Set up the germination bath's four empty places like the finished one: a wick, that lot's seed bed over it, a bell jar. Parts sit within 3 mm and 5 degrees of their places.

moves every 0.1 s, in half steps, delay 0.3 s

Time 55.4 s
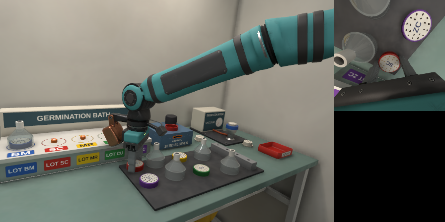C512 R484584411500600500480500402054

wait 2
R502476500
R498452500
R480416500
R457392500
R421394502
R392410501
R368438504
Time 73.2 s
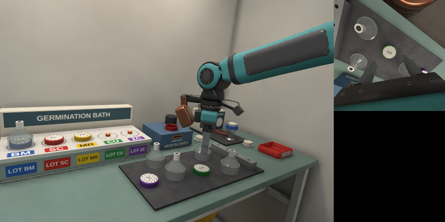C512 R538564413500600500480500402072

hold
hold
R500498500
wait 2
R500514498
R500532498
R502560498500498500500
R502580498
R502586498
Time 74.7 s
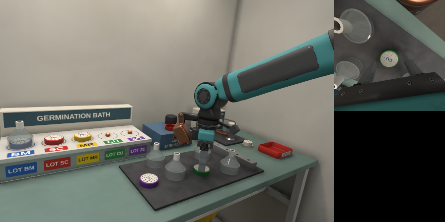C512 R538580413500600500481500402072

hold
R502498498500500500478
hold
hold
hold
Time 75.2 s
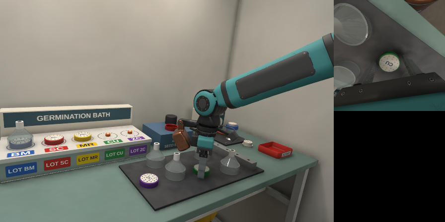C512 R538584413500600500481500402071

hold
R500498500500500500494
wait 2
R500478500
R496454501
R479420506
R456398513
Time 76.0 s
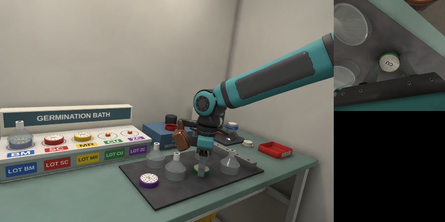C512 R538584413500600499481499402054

R423398521500502500500
R398410528
R376434533500502500500
R365452538500504500500
R357468540
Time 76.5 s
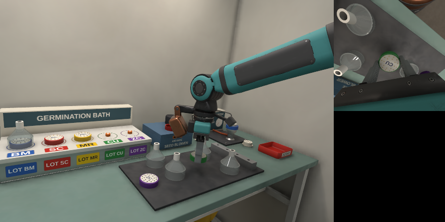C512 R533571415500600500480500402054

R355478540500504502500
R353486540500504502500
R355490540
R353490539500504502500
R353490540
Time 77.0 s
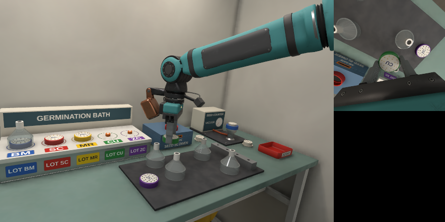C512 R508562422501600500478500402054

R355492540500504502500
R356494541
R360498541
R365502538500502500500
R392512529
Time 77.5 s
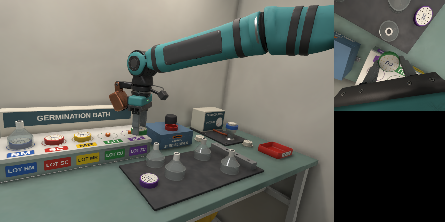C512 R480560430500600500476500403054

R421518522
R458520513
R481516507
R494512502
hold
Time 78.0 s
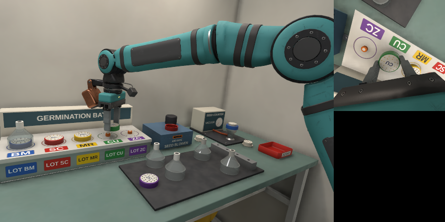C512 R456562437501600500475500403054

R502502499
hold
hold
hold
hold
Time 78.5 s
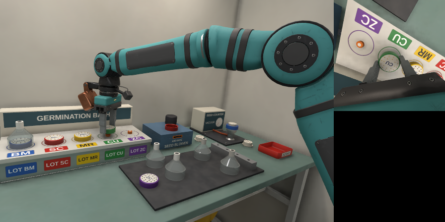C512 R453564437500600500475500403054

hold
R504496501
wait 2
R504500499
R504506499
R504512499
R504516499
R502518499
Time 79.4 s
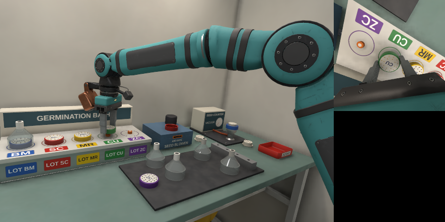C512 R453564438500600500475500403054

R502516499
R502510499
hold
hold
hold
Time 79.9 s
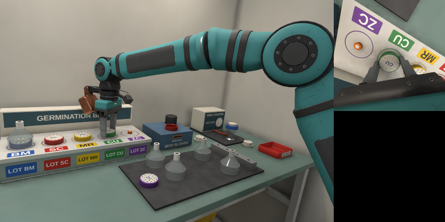C512 R454568438500600500475500403054

R502498499501500502513
hold
hold
R502496499500500500500
R502494499
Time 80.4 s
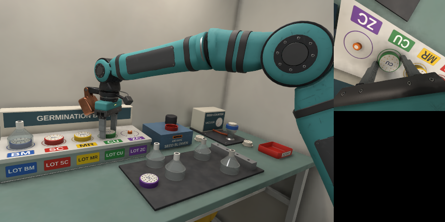C512 R454569438500600500475500403067

R502478499
R504460499
R507450496
R515450488500502500505
R536462464500514500500
R561472434500530500500
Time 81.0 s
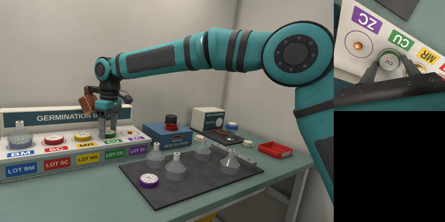C512 R453567438500600500475500403067

R587480408500556500500
R602486390500580500500
R607492385500596500500
R610496383500606500500
R611496383500608500500
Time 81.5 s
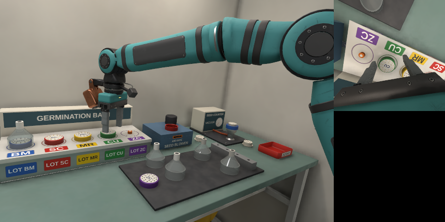C512 R462560428500600500459500409072

R611498382500606500500
R609502382500590500500
R605508390500568500500
R585516408500542500500
R564522433
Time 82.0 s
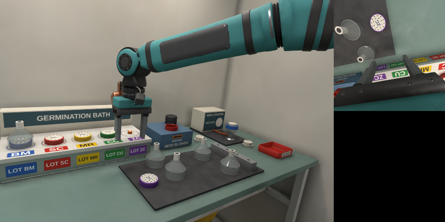C512 R483560406500600500411500455072

R539524461
R521522480
hold
R505506497
hold
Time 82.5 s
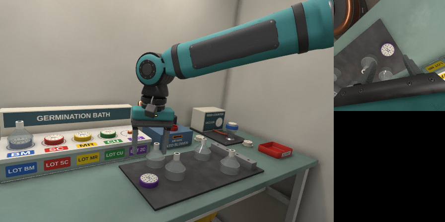C512 R496563392499600501402500478072

hold
R502512498
R502532498
R502560498
R502580500
R502584500
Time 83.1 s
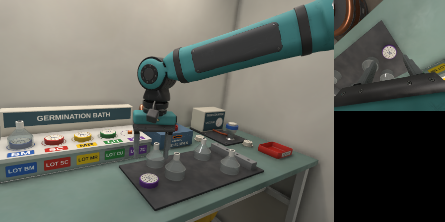C512 R497565391500600500402500478072

R502578500
R504558499
R504540499
R504522499
hold
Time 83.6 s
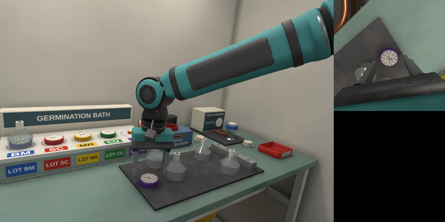C512 R497580391500600500402500478072

hold
R502498500500500500478
hold
hold
hold
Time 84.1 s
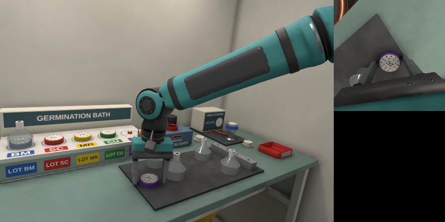C512 R497584391500600500402500478072

hold
R502498498500500500494
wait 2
R499478504
R495458511500498500500
R485436540500490500500
R472424569500476500500
R460426597500450500500
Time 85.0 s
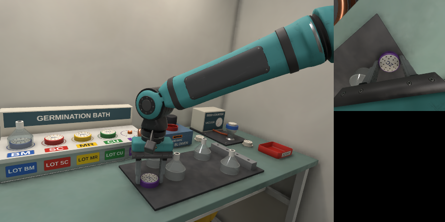C512 R497582391500600500402500478055

R455434614500426500500
R452446619500408500500
R452454621500400500500
R450462620500396500500
R450466622500394500500
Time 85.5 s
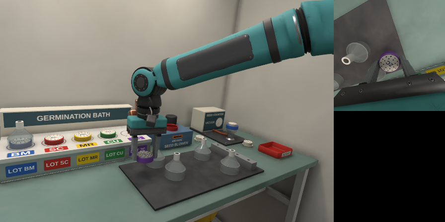C512 R490571405500600500412500453055

R451468623500394503500
R451470625501398502500
R449474625501416502500
R451480621500438500500
R459494599500464500500
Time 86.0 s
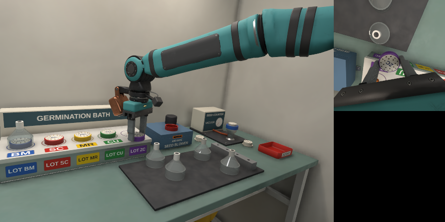C512 R480563431500600500467500406055

R472506575
R486512541
R495512518
R498508506
hold
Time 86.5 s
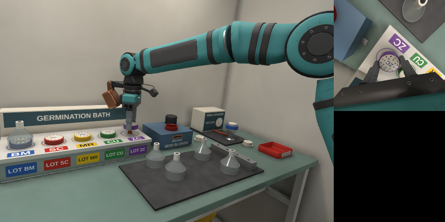C512 R472562448500600499494499400055

hold
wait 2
R504502500
R504508500
R504514500
R504516500
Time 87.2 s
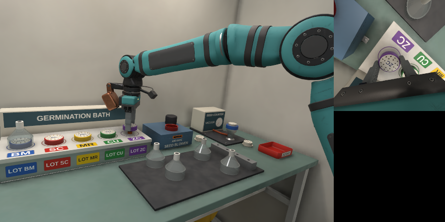C512 R471564450500600500494500400055

R504518500
R504516500
R502512500
hold
R502500500
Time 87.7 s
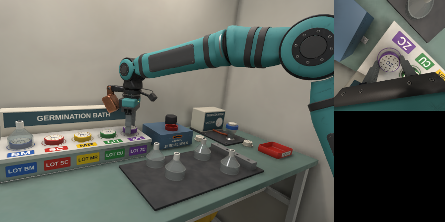C512 R472567450500600500494500400055

hold
hold
R502498500500500500513
hold
hold
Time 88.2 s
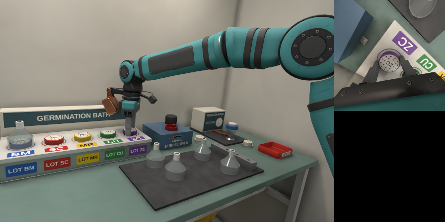C512 R472569450500600500494500400055

hold
R504486500
R504468500
R506452498
R508446494
R521452479500510500468
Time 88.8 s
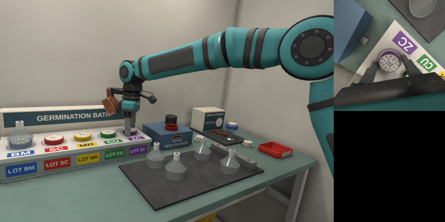C512 R472568450500600500494500400068

R541462457500532500500
R562470438500558500500
R575476424500580500500
R577480421500596500500
R577486421500604500500
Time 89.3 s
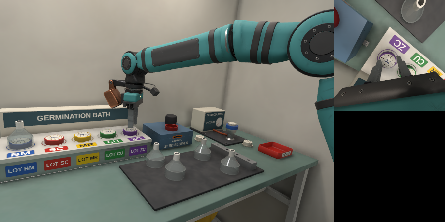C512 R476560445500600500482500402036

R580488419500600500500
R584492415500588500500
R580500418500564500500
R566512433500540500500
R546520455
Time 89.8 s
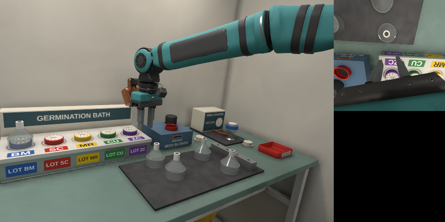C512 R489557432500600500432500427036

R526522477
R512516489
hold
hold
hold
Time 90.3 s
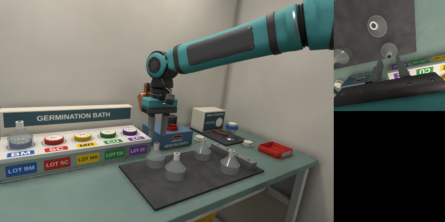C512 R499560421500600500417500445036

hold
R503510499
R503524499
R503538499
R503544499
R503538499
R503530499
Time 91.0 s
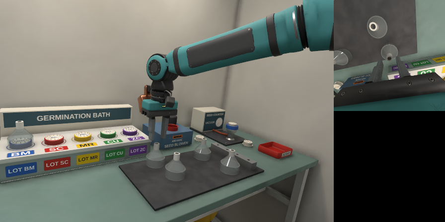C512 R499562421500600500417500445036

hold
hold
hold
R501498498500500500478
hold
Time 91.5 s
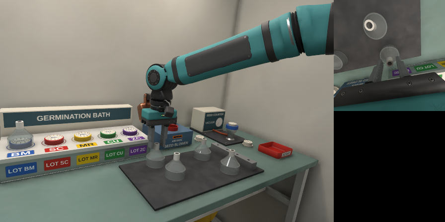C512 R500569421500600500417500445036

hold
R502498501
hold
R502498501500500500495
hold
hold
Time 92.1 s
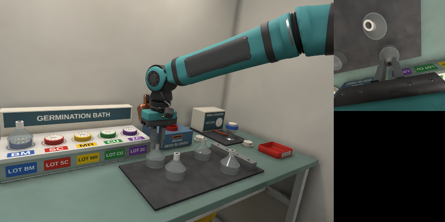C512 R499570421500600500417500445018

R501476498
R494452498
R472418496
R442398493
R406400490
R379414487
R361436485
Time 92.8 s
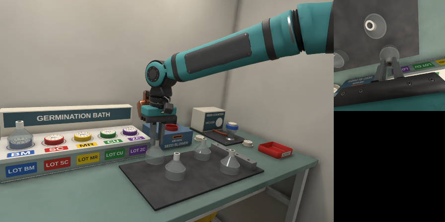C512 R497563421500600500417500445018

R351454483
R345466484
R344474483
R344480483
R345482484
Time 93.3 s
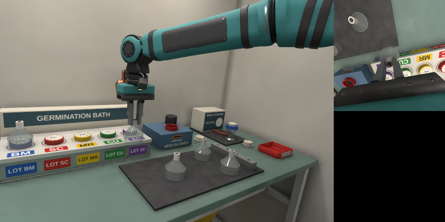C512 R477550419501600500417501445018

R344484483
R344484485
R345490484
R354494485
R379506487
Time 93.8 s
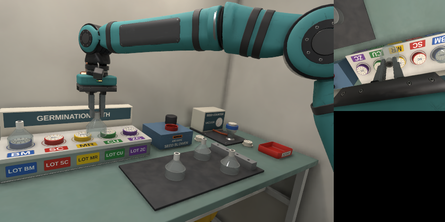C512 R447546416501600500417501445018

R411514489
R448520495
R476516496
R494510498
hold
